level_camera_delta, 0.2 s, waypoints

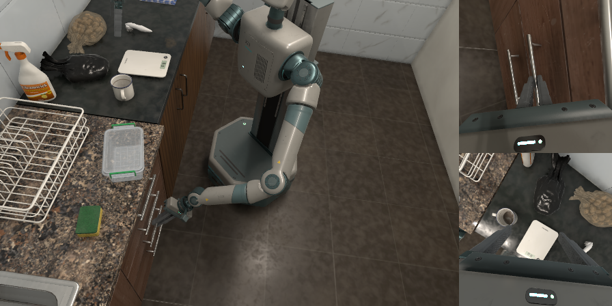R -399 768 1182, -20 98 -7, -31 0 95, 128. L -229 1394 612, -71 68 -18, -70 -71 8, 12. Camera 1424, 6 80 59, 100 -7 0

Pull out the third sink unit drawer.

R499500501500500500500 L532501496501500500488
